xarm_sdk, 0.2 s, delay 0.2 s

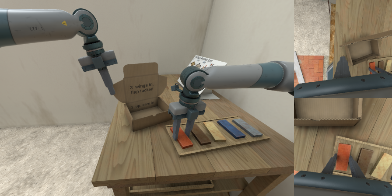R 447 -208 23, 0 0 -100, 13 -99 0, 47. L 602 84 183, 5 -19 -98, 14 -97 19, 0. Base. Head -8 28. Camera 145 -13 389, 87 -12 -48, -14 -99 0
right.set_servo_cartesian([447.0, -208.1, 22.8, 180.0, 0.2, 7.2])
right.set_gripper_position(314)
left.set_servo_cartesian([601.5, 83.7, 182.9, 168.8, -1.4, 8.2])
left.set_gripper_position(0)
base.move(0.0, 0.0, 0.0)
head.move(-8.1, 28.4)

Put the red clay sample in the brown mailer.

right.set_servo_cartesian([477.9, -186.2, 92.9, 180.1, -0.3, 9.3])
right.set_gripper_position(248)
left.set_servo_cartesian([601.5, 83.6, 182.9, 168.8, -1.4, 8.2])
